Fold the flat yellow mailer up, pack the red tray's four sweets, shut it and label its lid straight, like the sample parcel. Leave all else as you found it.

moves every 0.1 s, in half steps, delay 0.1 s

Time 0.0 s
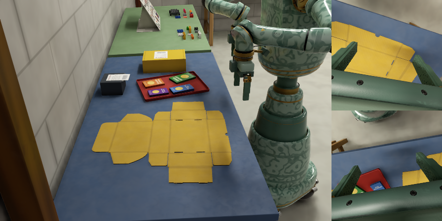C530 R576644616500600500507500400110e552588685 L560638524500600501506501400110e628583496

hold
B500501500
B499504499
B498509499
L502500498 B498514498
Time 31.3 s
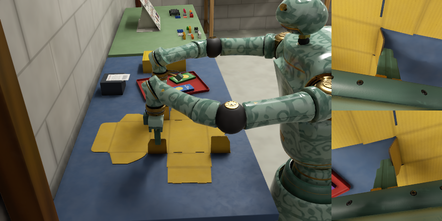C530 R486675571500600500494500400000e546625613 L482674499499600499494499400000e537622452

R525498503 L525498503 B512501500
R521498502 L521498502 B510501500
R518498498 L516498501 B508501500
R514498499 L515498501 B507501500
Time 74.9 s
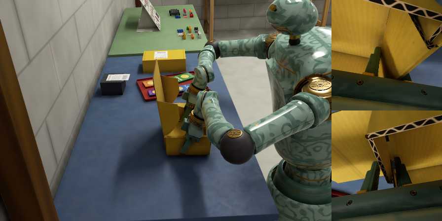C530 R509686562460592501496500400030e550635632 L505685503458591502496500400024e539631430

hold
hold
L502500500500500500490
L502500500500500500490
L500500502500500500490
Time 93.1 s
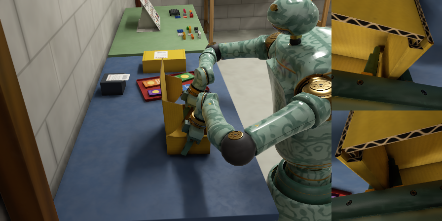C530 R507687562457590502496500400010e550638631 L506687503459591502496500400033e539633430

R497512503500502500500 L510458500
L524434499500500502500
L535412501500500502494
L532402507500500500500
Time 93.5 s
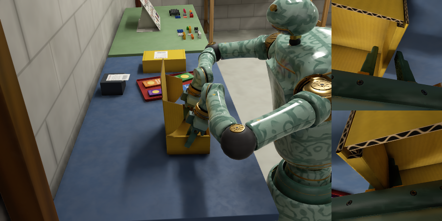C530 R507687562458591501496500400009e550638631 L510675502457590502495500400033e538627429

L521402514499500496484
L509402523499500494500
L500400531499500494491
L495400534499500494500
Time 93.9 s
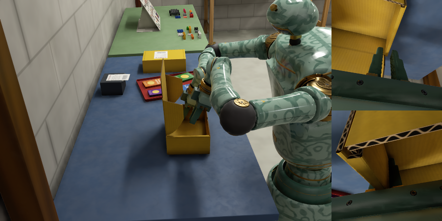C530 R507687562458591501496500400009e550638631 L514653506459591502495500400005e538609432

L492400537501500494495
L479404537e501444543
L465410538499500496500
L454416541499500496500
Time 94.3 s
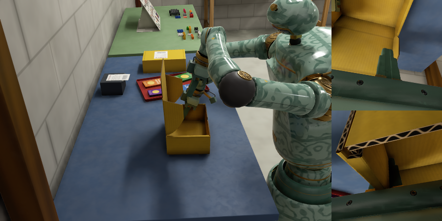C530 R507687562458591501496500400009e550638631 L511631514463593502495500400000e538594440

L448420542
L444420543500500498500
L441426541500500498500
L426452536e492498575
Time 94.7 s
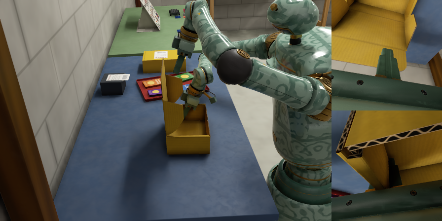C530 R507687562458591501496500400009e550638631 L500613523466594501495499400000e538584454

L414486527500500500500
L430532517
L465560510
L519546502
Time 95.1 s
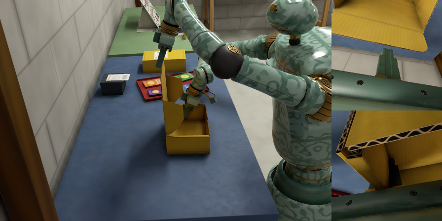C530 R507687562458591501496500400009e550638631 L486613529467594501495499400000e536586468

L563520497
L575516496
L569528495
L555542498
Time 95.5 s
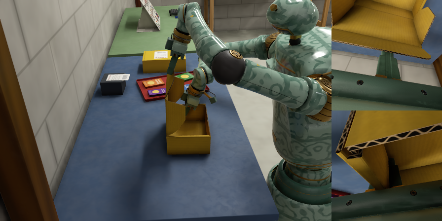C530 R507687562458591501496500400009e550638631 L498619528465594501495500400000e536587461

L541554501e490522482
R497512503 L523562501e487534488
L508562500502500498500e486540491
L498556500500500500500
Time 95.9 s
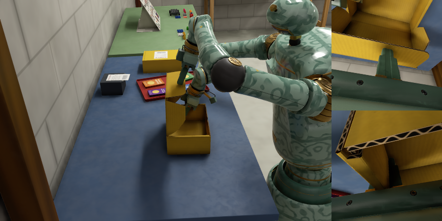C530 R507687562458591501496500400009e550638631 L505630528465594501495500400000e535591457

L492546502500500502500
L492534502500500502500
L494516501500500502500
L498488500
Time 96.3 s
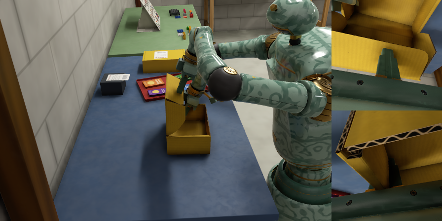C530 R507687562458591501496500400009e550638631 L504638528462593502495500400000e533597455

L506462501
L535454492
L568460483
L579468469
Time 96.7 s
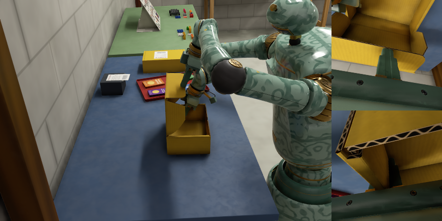C530 R507687562458591501496500400009e550638631 L510630526462593502495500400000e535591454

L572474456e529464453
L565482439e530476442
L555490433e532484438
L531496456
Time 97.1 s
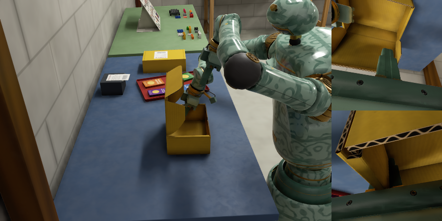C530 R507687562458591501496500400009e550638631 L526625515462592502495500400000e541583444

L509498484
hold
hold
hold
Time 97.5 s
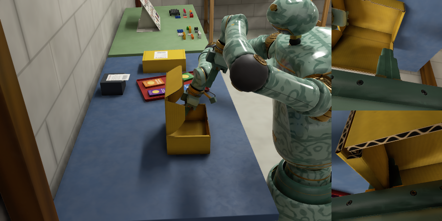C530 R507687562458591501496500400009e550638631 L529625511463593502495500400000e544582438

hold
L496500501
L495500503
hold
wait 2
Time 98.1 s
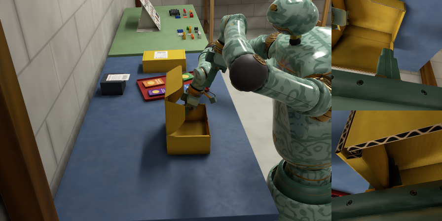C530 R507687562458591501496500400009e550638631 L528625512463593502495500400000e544582439

R498502502500500500525 L508510461500500498500
R502492500 L516520421499500496500
R512476497 L519524406499500496500e534536411
R524458497 L521522407499500494500e539540416
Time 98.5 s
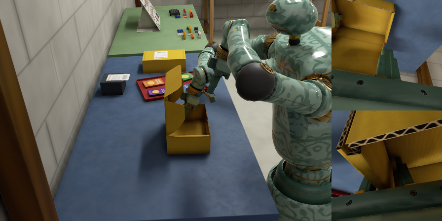C530 R507686562458591501496500400034e550637631 L530628501464593502495500400000e547584431

R536438498 L519522410498500492500e547544414
R547422498 L515524409499498494500
R552416505 L508524406499498494500
R552420515 L502524407499500494500
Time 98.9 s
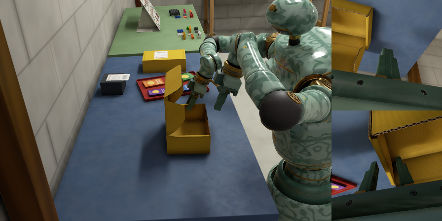C530 R516671562458591501496499400034e549628633 L533633481468595502495500400000e557594412

R548434535502498500500 L507524410499500494500
R538450553502494498500 L520522412499500494500
R520472575500492498500 L535520415497500495500
R501492592502488498500 L541520424497500495500
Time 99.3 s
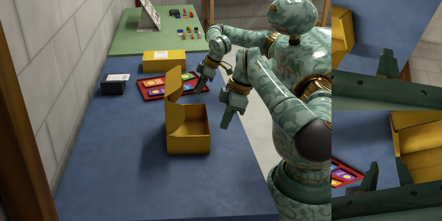C530 R525658571458591500499500400034e555616641 L536638462472596502495501400000e574605397

R495502599501486496500 L527512453
R495504599501486496500
R501504598502486498500 L502500498
R509504598502486498500
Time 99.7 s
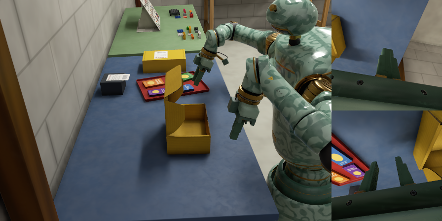C530 R524659592460592496510500400034e576621657 L541640453474596501495500400000e586611392

R517502597502486498500
R519502596502484498500
R515502599502484498500
R513504597502486498500
